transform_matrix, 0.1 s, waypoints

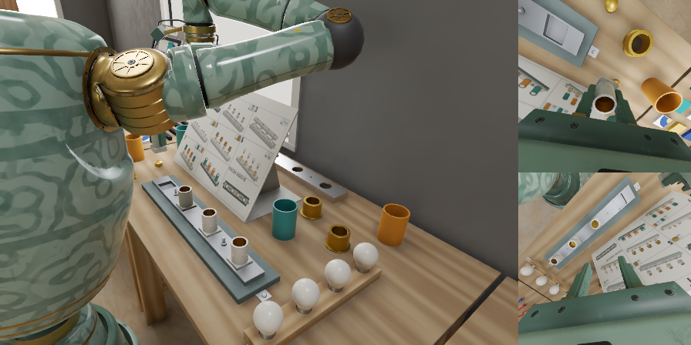R 318 -256 1090, 1 0 -100, 94 33 1, 48. L 483 -54 906, 2 0 -100, 47 88 0, 33. Base. Camera -380 -478 1298, 87 12 -48, 14 -99 2
right matrix: -0.329 0.944 0.006 0.318 0.944 0.329 0.001 -0.256 -0.001 0.006 -1.000 1.090; gripper: 0.048
left matrix: -0.884 0.468 0.016 0.483 0.468 0.884 -0.005 -0.054 -0.016 0.003 -1.000 0.906; gripper: 0.033
base: 0.000 0.000 0.000

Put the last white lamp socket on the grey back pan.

right matrix: -0.337 0.941 0.008 0.319 0.941 0.337 0.001 -0.256 -0.001 0.008 -1.000 1.090
left matrix: -0.868 0.496 0.003 0.410 0.496 0.868 -0.001 -0.096 -0.003 0.001 -1.000 0.906; gripper: 0.000
base: -0.001 0.000 0.000
